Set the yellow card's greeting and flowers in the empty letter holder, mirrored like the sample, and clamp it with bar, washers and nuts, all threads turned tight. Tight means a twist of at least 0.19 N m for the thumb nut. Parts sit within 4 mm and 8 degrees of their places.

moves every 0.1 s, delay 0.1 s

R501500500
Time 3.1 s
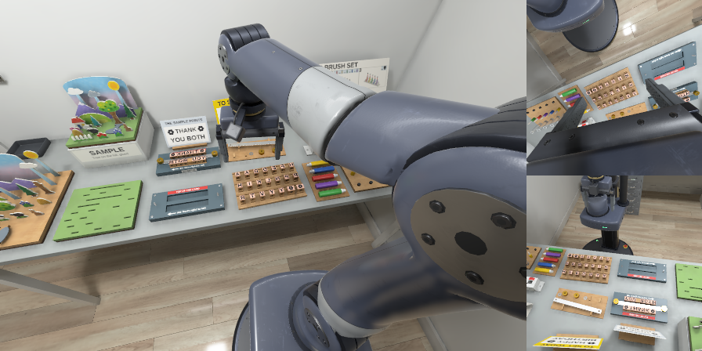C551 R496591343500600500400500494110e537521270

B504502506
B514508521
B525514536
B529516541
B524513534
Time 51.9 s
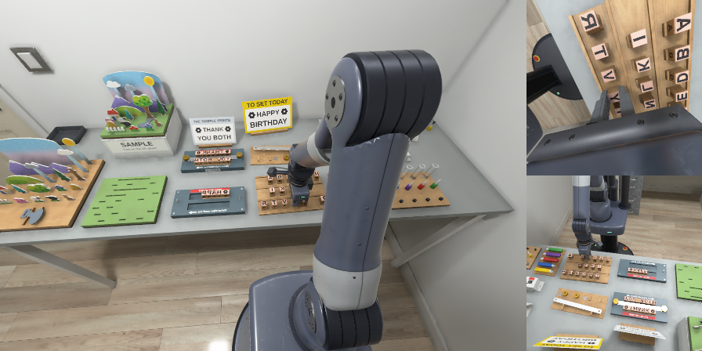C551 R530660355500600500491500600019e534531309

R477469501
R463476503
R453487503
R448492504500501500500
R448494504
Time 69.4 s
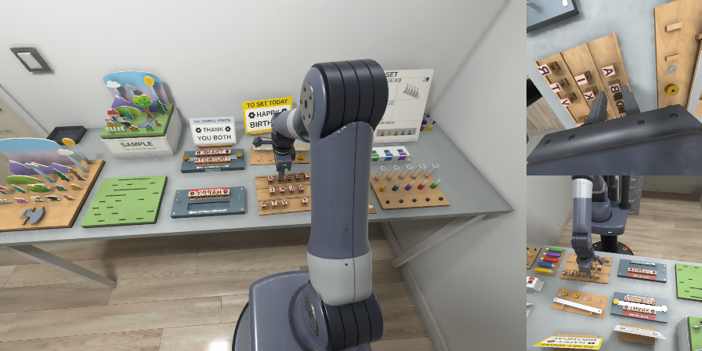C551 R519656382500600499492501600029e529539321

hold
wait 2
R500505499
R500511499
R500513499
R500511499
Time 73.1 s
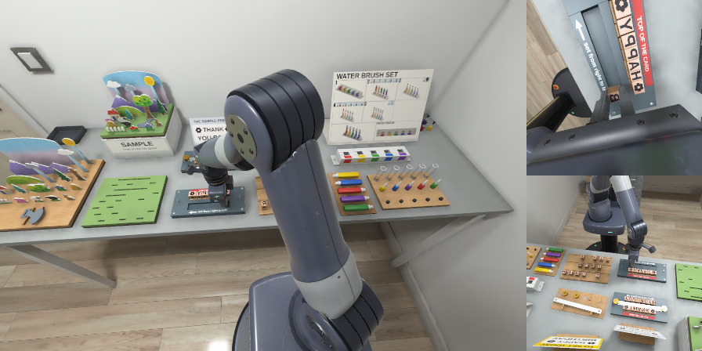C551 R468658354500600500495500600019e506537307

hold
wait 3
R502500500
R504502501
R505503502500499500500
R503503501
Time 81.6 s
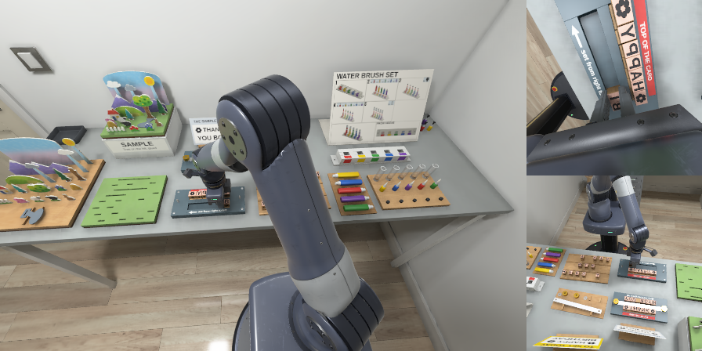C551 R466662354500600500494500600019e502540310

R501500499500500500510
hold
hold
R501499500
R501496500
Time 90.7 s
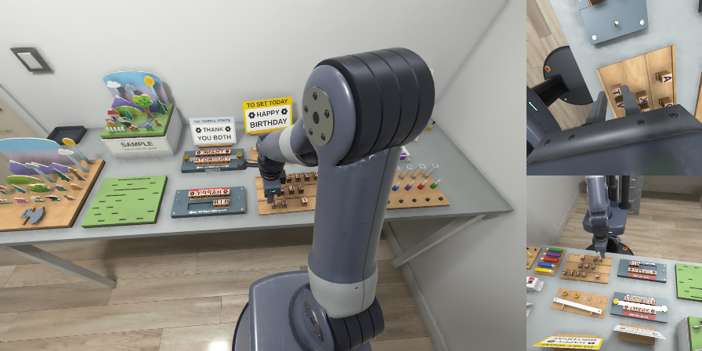C551 R510652354499600500491500600029e527529302

R501508500
hold
hold
R501506499
R502513499
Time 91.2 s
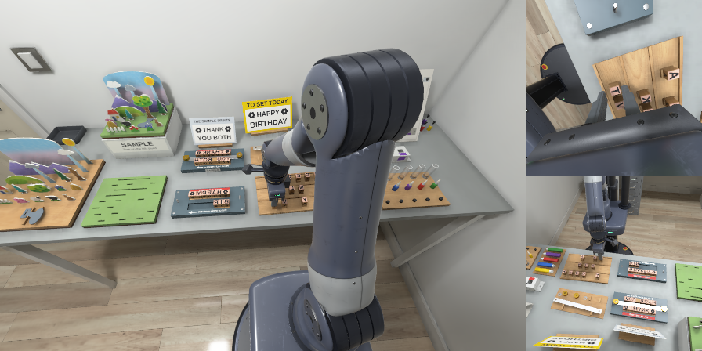C551 R511656354500600500491500600029e527530305

R502515500
R501512500
R501508499
R501505500
R500502500
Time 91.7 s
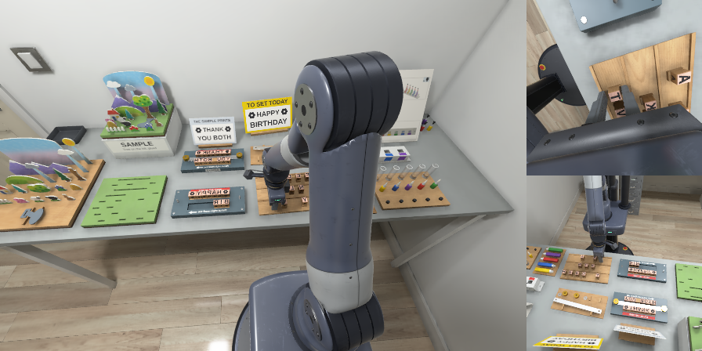C551 R512663354500600500491500600029e525533310

hold
hold
R501499500500500500471
hold
R501500499
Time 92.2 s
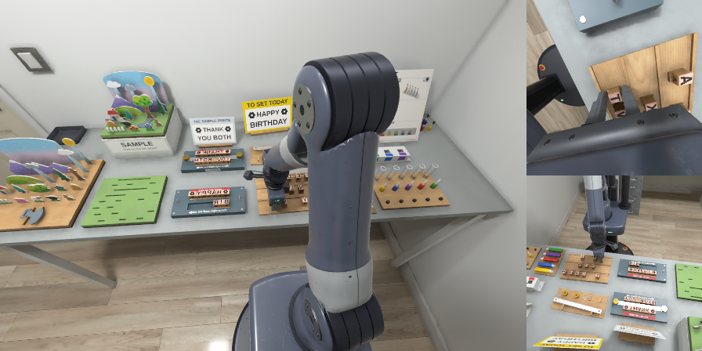C551 R512664354500600500491500600027e525533310

hold
hold
hold
R500488500
R499476500
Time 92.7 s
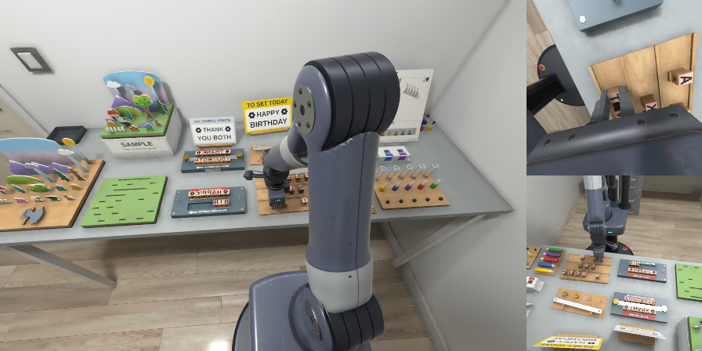C551 R512663354500600500491500600019e525533310

R493469499
R484468499
R469474499
R457484499500501500500
R451490499
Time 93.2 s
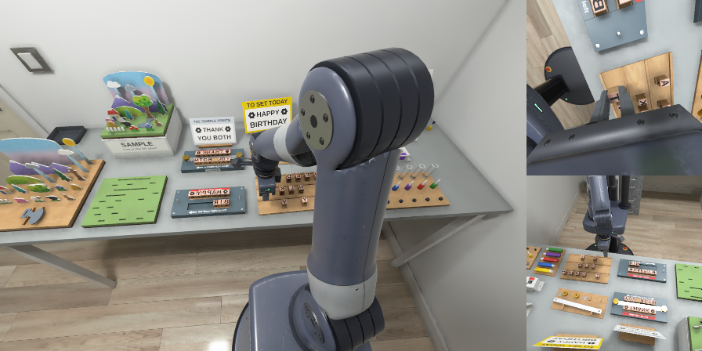C551 R502648354500600500491500600019e525528300

R451494499500501501500
R451497498500501501500
R451498498
R451500499500501501500
R451503499
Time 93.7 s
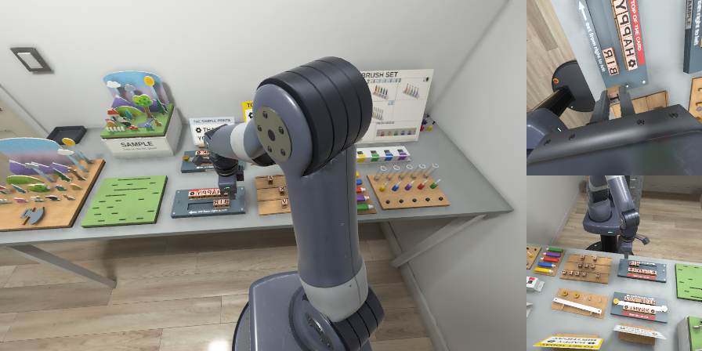C551 R474646353500600500493500600019e514531301

R454508499500501500500
R461513498
R476517499
R491520500
R499518500
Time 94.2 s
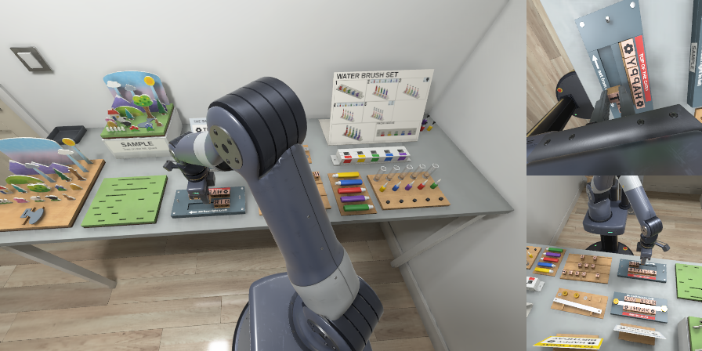C551 R455653353501600500494500600019e501539306

R502513500
R502507500
hold
R501499499
hold
hold
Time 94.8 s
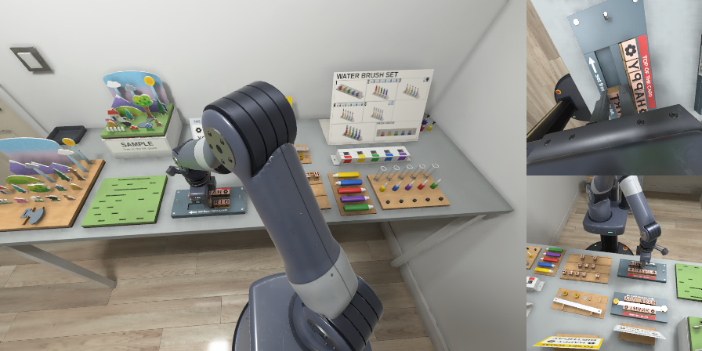C551 R454658353500600500494500600019e498541308

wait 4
R502500500
R503502501
R505503501
R504504500
R502504500
R502504500
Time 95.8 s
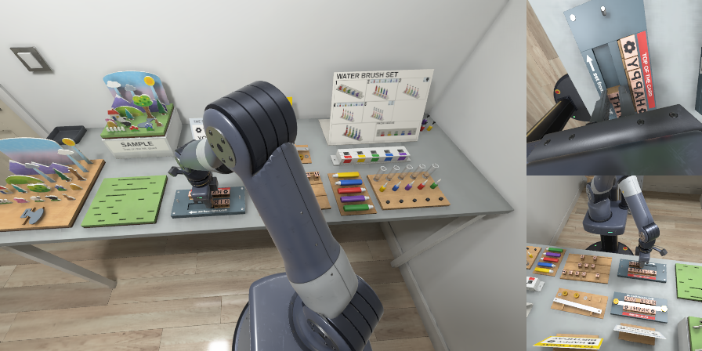C551 R456659354500600500494500600019e498542309

R502504500
R502504500
R502504500
hold
hold
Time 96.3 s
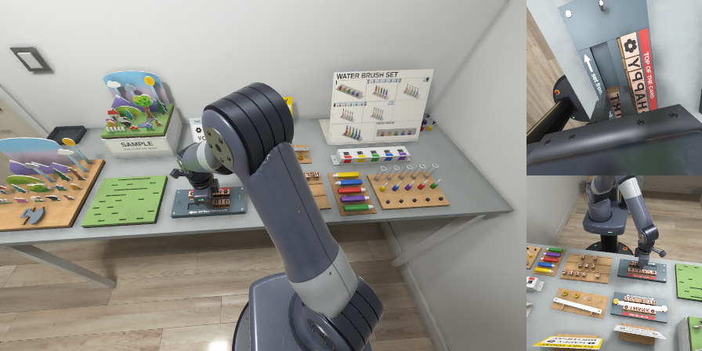C551 R456662354500600500494500600019e498543310

R501499499500500501510
hold
hold
hold
hold
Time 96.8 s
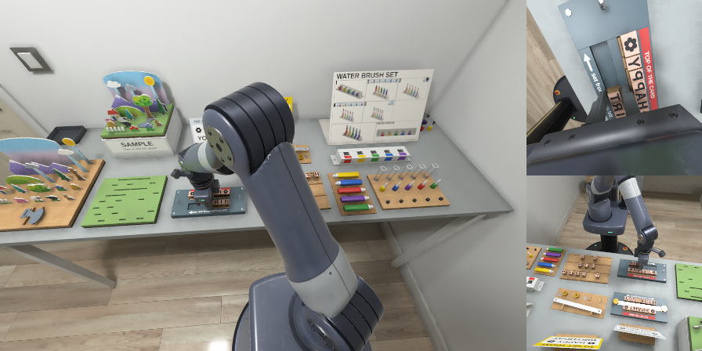C551 R456662353500600500494500600029e498543310

R502492500
R503480501
R516475505
R534478510
R547484514
R551489516
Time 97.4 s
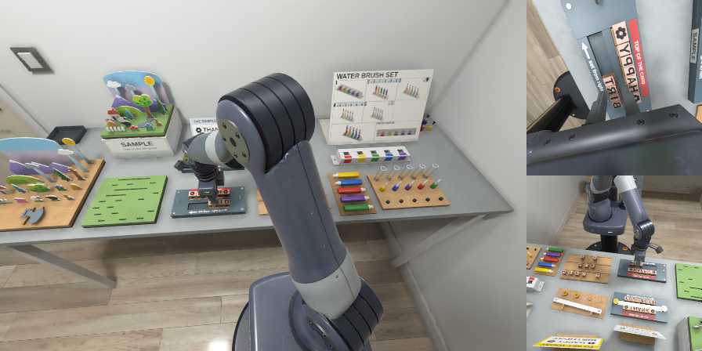C551 R464653356499600500494500600029e505538307

R551493517500499499500
R551495517
R552495517
R552496516
R552497517501499500500
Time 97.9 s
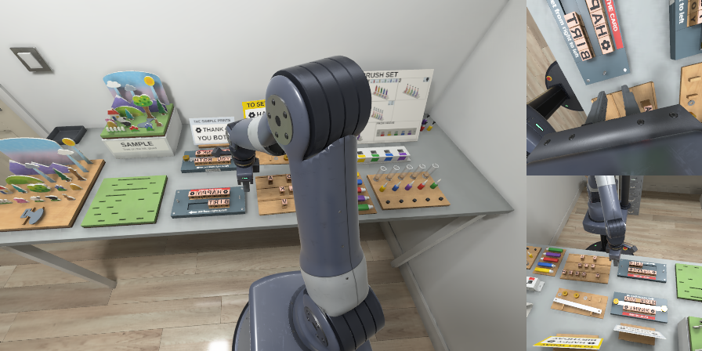C551 R491649365500600500493500600029e519533308

R551498517
R552499517
R551500516
R551501516500499499500
R552501517
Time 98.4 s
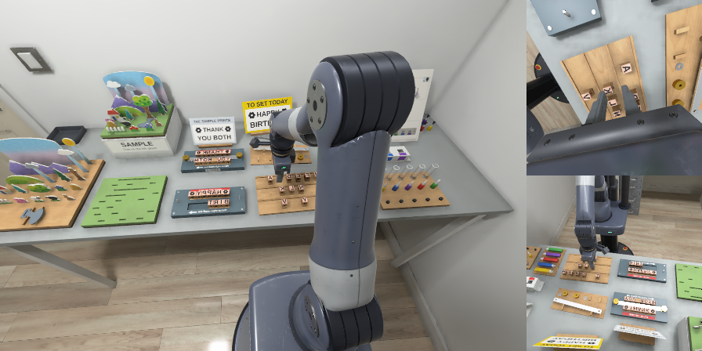C551 R519649374499600500493500600029e530533311

R551502517
R551504517
R547508515500499500500
R541512514
R529514510
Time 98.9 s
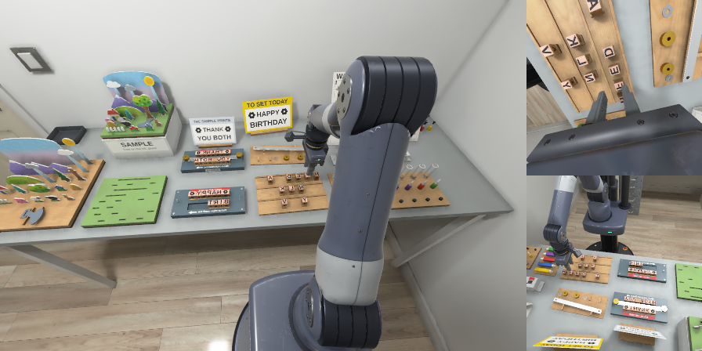C551 R547651383499600500491500600029e542537318

R514515504
R503510500
R500504499
hold
hold
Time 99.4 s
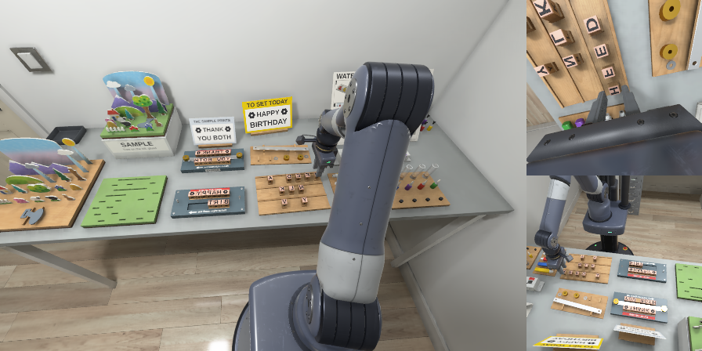C551 R555657386500600500491500600029e546541323

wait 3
R500499499
hold
hold
R500501499
R500508498
R500515498
R501514498
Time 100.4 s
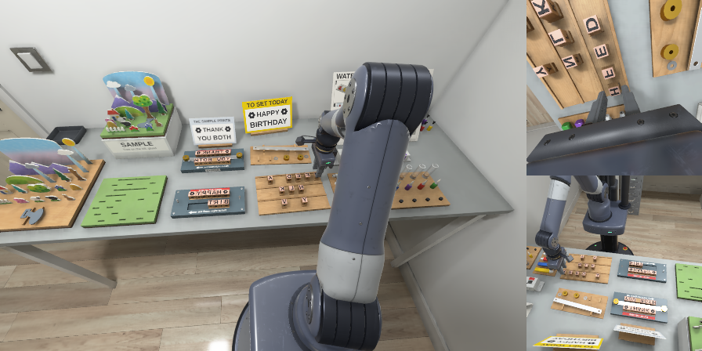C551 R555659386500600500491500600029e546541324

R501509499
R500504499
hold
hold
R501499500500500500471
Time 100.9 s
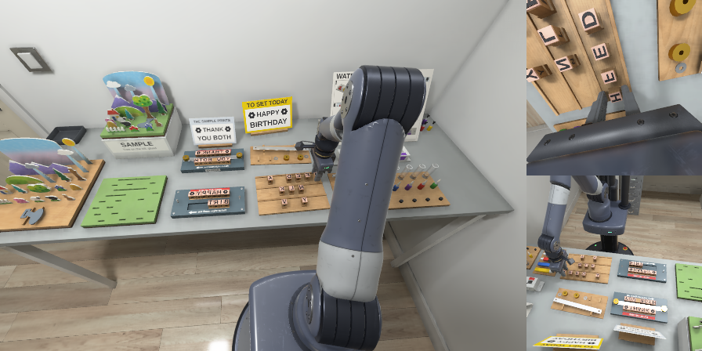C551 R555663385500600500491500600029e546543326

hold
hold
hold
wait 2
R500487499
R498475499
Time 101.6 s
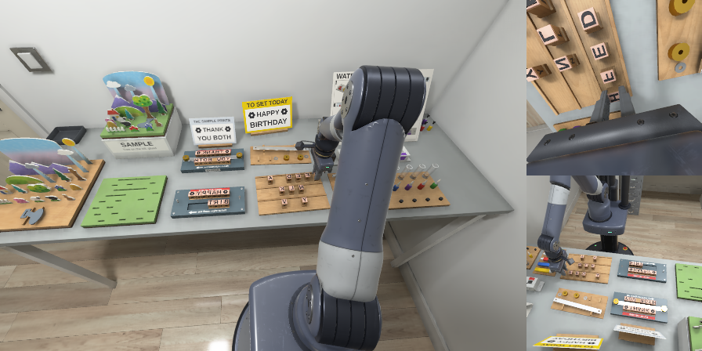C551 R555663385500600500491500600019e546543326

R489468496
R478469492
R465477487
R456487485500501500500
R451493483
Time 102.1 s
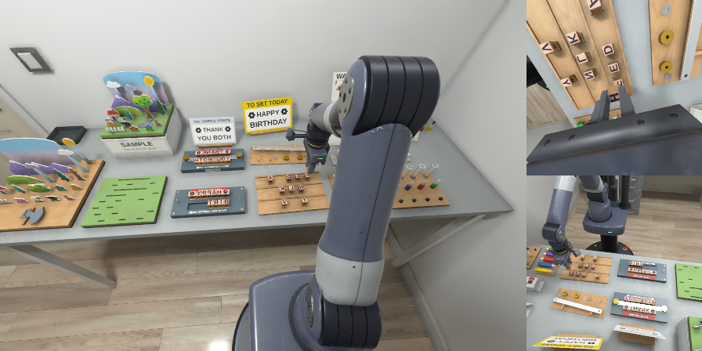C551 R543649382500600500491500600019e541536317

R450495483
R451495484
R450496483
R451497483500501501500
R451498484
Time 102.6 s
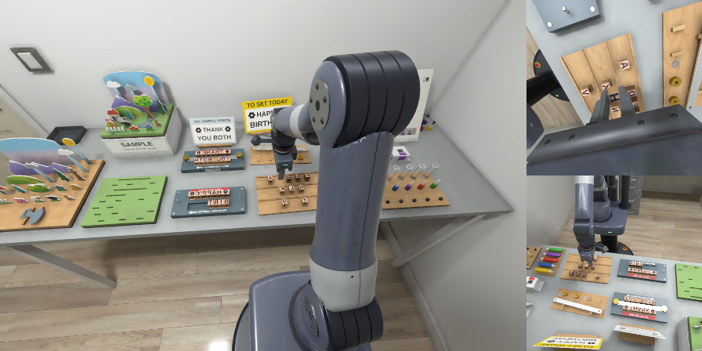C551 R515646373500600500492500600019e530532310

R451498484
R451498484
R451499484
R451500484500501500500
R451501483
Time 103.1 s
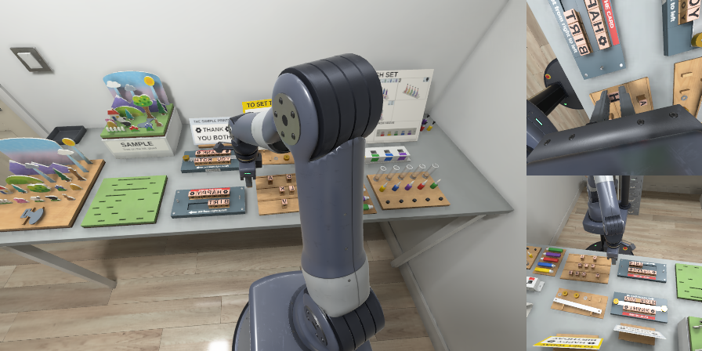C551 R488646365500600500493500600019e519532306

R451502483
R452503484
R451504484500501501500
R452506484
R457509486
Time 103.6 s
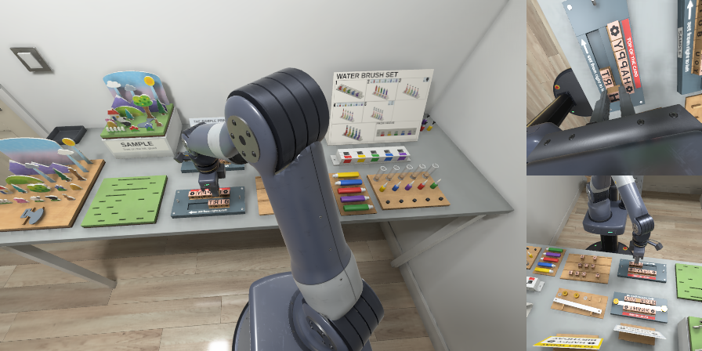C551 R460648356501600500494500600019e506536305

R473515491
R487519495
R498518498
R501515499
R502508500
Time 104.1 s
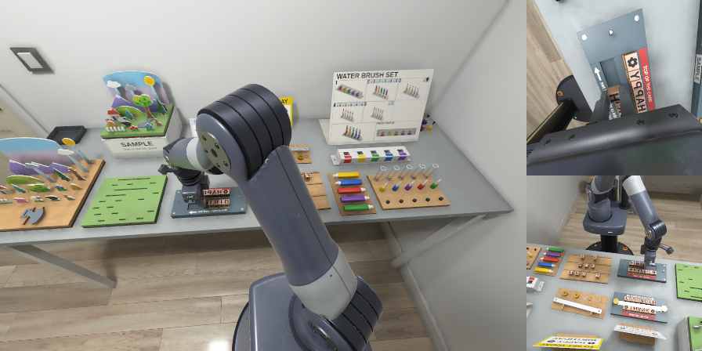C551 R450656353500600500494500600019e497542307

hold
hold
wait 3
R502499500
hold
hold
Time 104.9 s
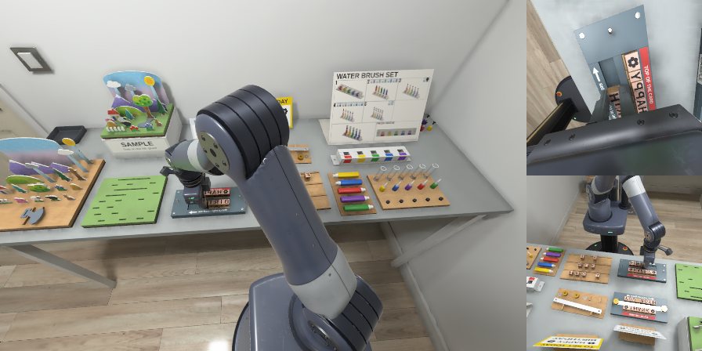C551 R450658353500600500494500600019e496543308

hold
R502500500
R504501500
R505502500
R503503501
R502504500
R502504500
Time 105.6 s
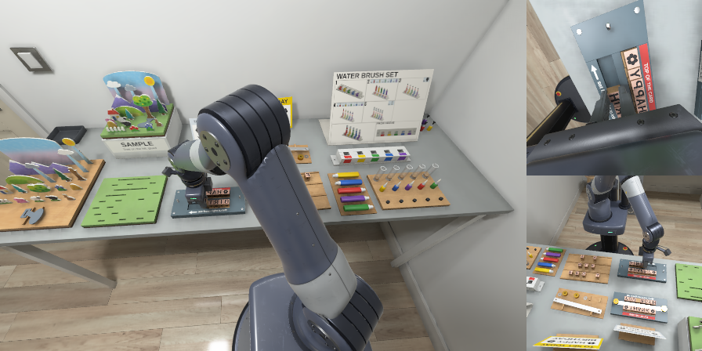C551 R451659353500600500494500600019e496543309

R502504499
R502504499
R502503499
R502501500
R501500500
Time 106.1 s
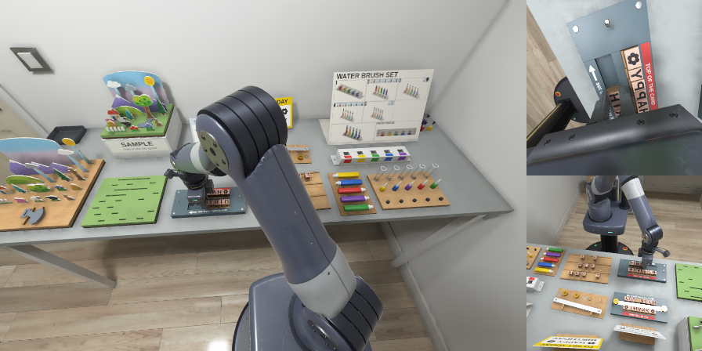C551 R452661353500600500494500600019e496544309

hold
hold
R501499499500500500510
hold
hold
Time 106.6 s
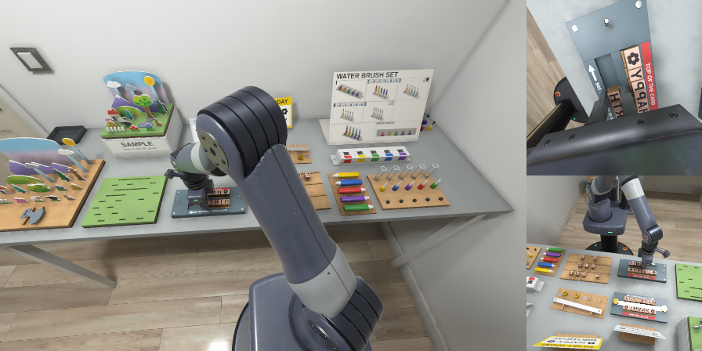C551 R452662353500600500494500600028e496544310

hold
R501498500
R502488500
R506476502
R521474508
R538478514
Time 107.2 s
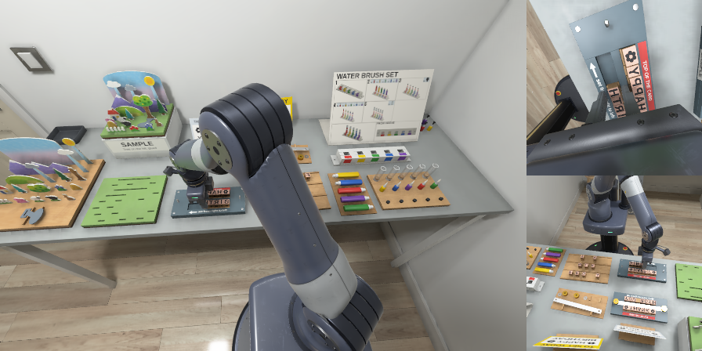C551 R453657354500600500494500600029e498541308

R548485518
R550490519500499500500
R551493520
R552494520500499500500
R552496519
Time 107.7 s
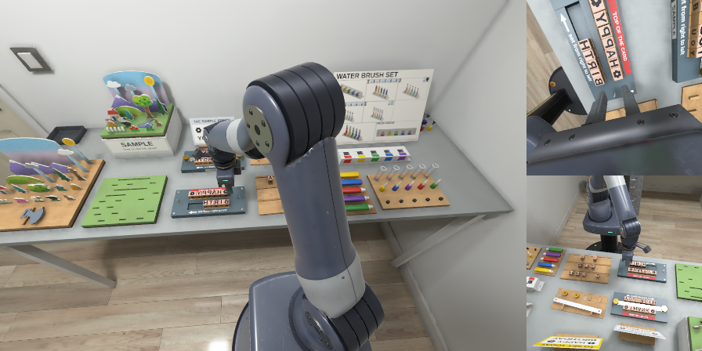C551 R477649363500600500494500600029e512535308

R552497520500499499500
R552499520
R551500520
R551502520500499500500
R550505519
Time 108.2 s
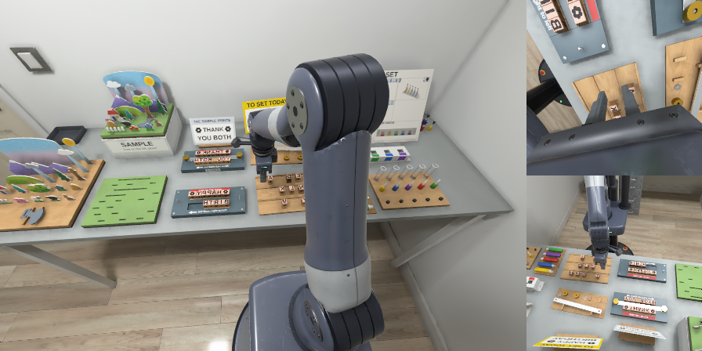C551 R505648374500600500492500600029e524534312

R546509518
R539513515
R524516509
R510515504
R501508500
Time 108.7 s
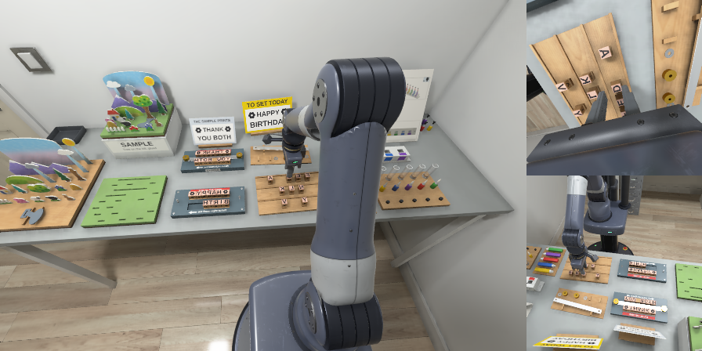C551 R527654382499600499491501600029e533538320

hold
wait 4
R500500499
hold
hold
hold
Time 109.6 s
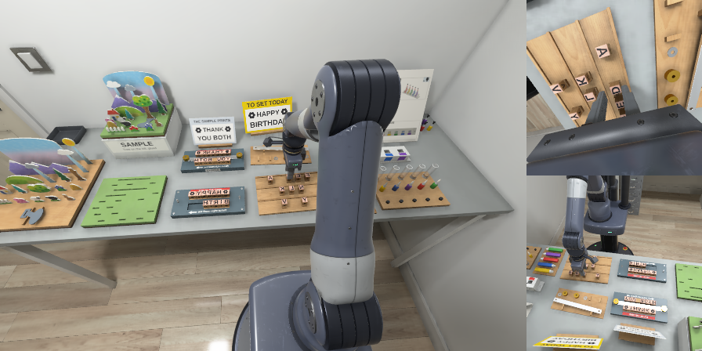C551 R527656383500600500491500600029e533539321

R500506499
R500512500
R501514500501499500500
R501512500
R500508499500500500500
R500505499
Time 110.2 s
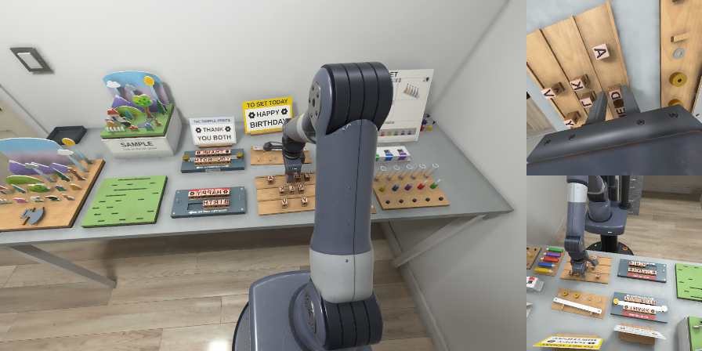C551 R527662383500600500490500600029e533541324

hold
hold
R501499499500500500471
hold
hold
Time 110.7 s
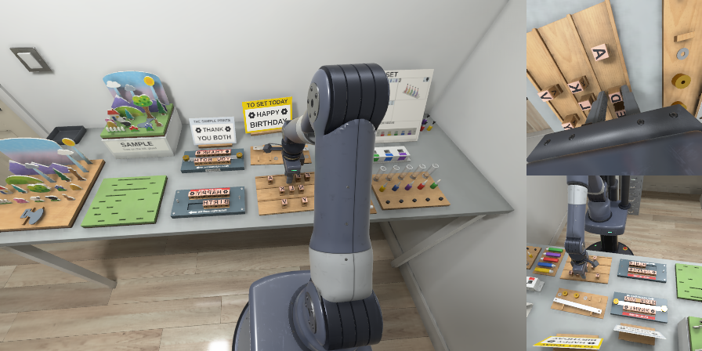C551 R527663383500600500491500600026e533542325

hold
hold
hold
R500487499
R498475498
R490468495
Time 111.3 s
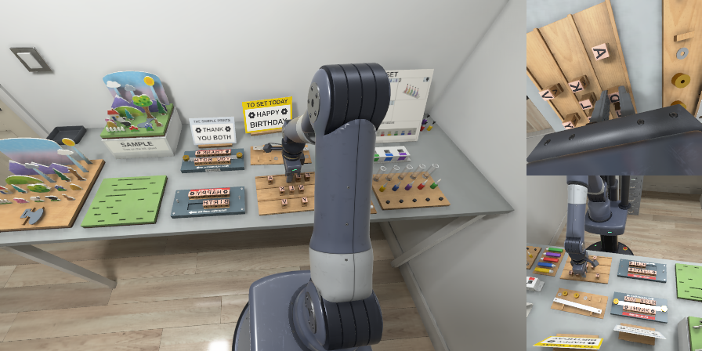C551 R527661382500600500491500600019e533541324

R479469491
R466477486
R457486482500501500500
R452491481
R450493481
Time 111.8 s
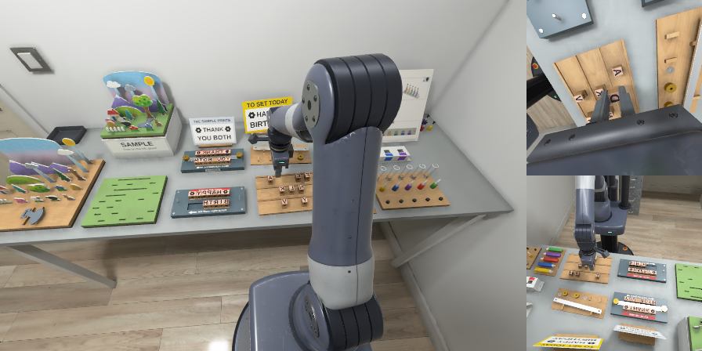C551 R513648377501600500491500600019e527534313

R451496481
R451497481500501501500
R452498481
R451499481
R451500481
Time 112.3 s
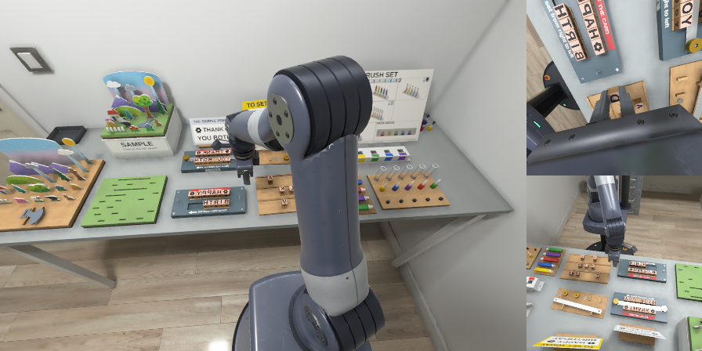C551 R486646367500600500492500600019e517534308

R452501481499501501500
R451502481
R452503481500501500500
R453506482
R457510483
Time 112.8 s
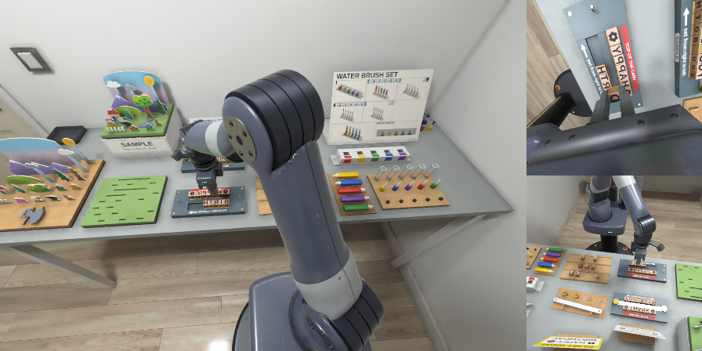C551 R458647357501600500494500600019e504537306

R472516489
R488520494500501501500
R498518498
R501515499
R502508500
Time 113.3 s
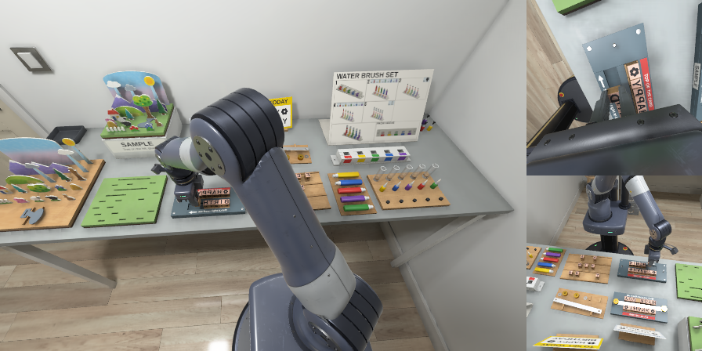C551 R445656352500600500495500600019e494543307

R502502500
hold
hold
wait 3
R502499500
hold
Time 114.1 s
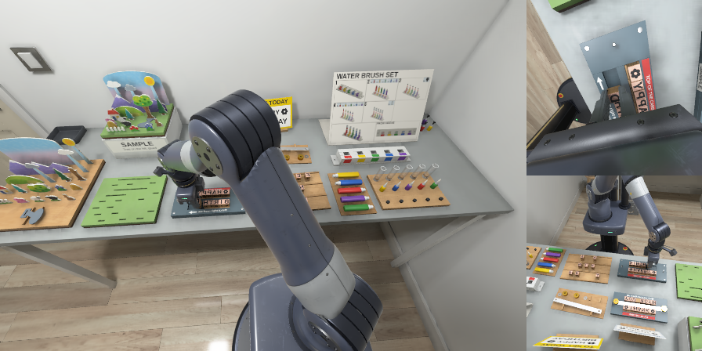C551 R445658352500600500495500600019e494544308

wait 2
R502500500
R503502501500499500500
R505503501
R504503500
R502504500
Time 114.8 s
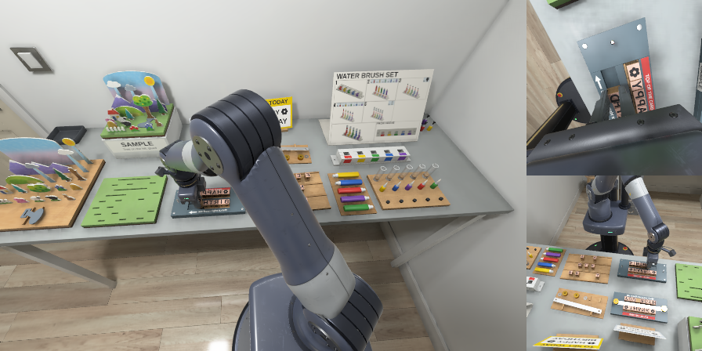C551 R447659353500600500494500600019e494544309

R501505499
R502504499
R502504500
R502503500
hold
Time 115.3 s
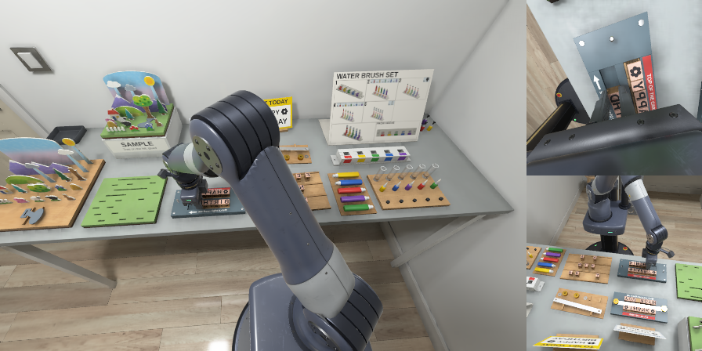C551 R447661353500600500494500600019e493545310

hold
R501499500500500500510
hold
hold
hold
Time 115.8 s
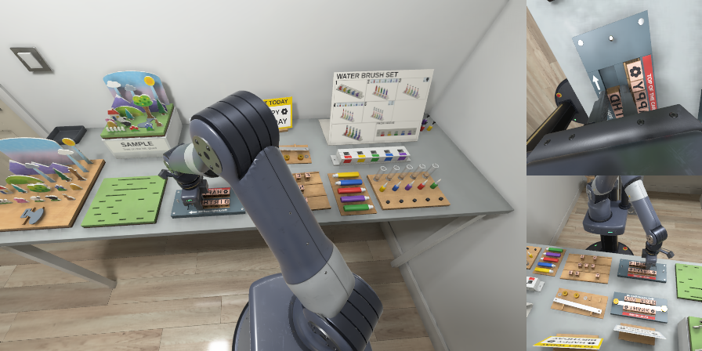C551 R447662353500600500494500600028e493545310

hold
R502489500
R504477501
R518473507
R535477515
R546483520500499500500
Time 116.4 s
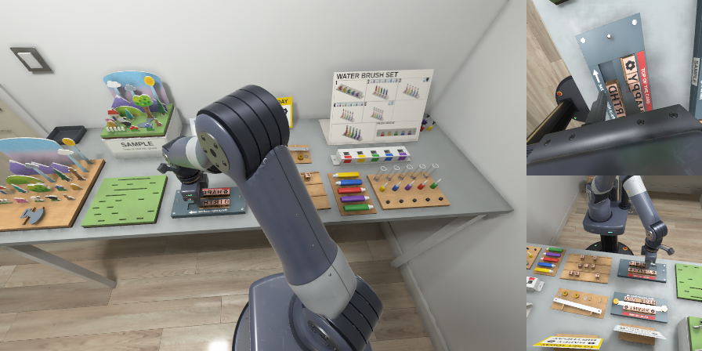C551 R451654355500600500494500600029e498542308

R549489521
R550493522
R549495522
R550497522500499500500
R550499522
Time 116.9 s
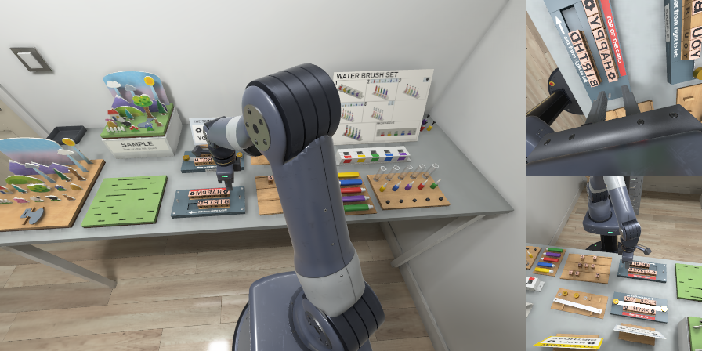C551 R477649366500600500493500600029e512536310

R551501523
R549504522500499499500
R545509520
R538514517
R525517511
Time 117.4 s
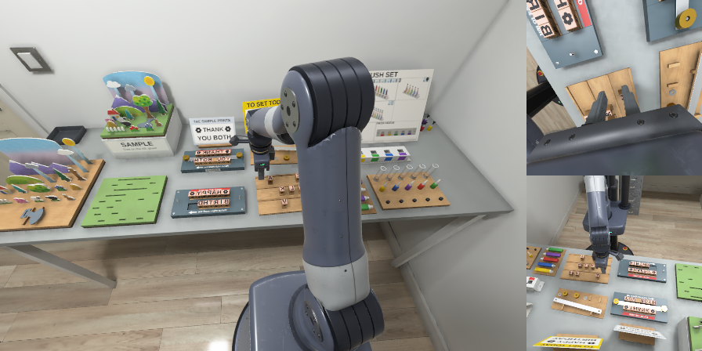C551 R503650378500600499491501600029e523537316

R510515504
R503509500
R501503499501500500500
hold
hold
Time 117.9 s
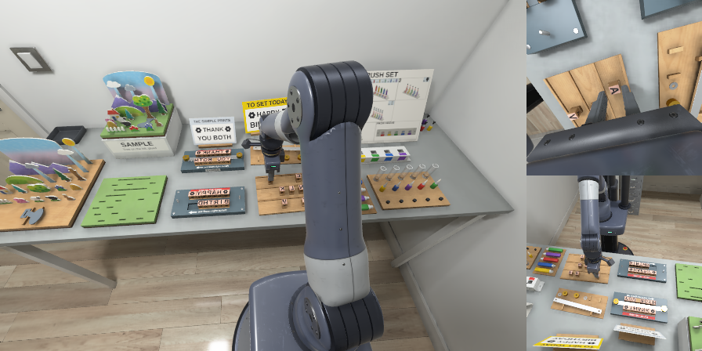C551 R510657381500600500491500600029e525540321

hold
hold
R500505500
R500511500
R501513499
R501511499
